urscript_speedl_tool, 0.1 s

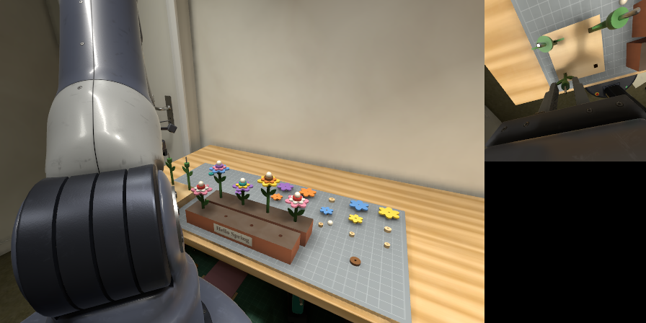R -279 325 653, 0 100 0, 86 0 -51, 30. Base. Camera 421, -1 39 92, 100 1 0

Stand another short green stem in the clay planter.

speedl(in_tool([0.000, 0.000, 0.000, 0.00, 0.00, 0.00]), a=5)
rq_move(232)
set_base([0.000, 0.000, 0.00])
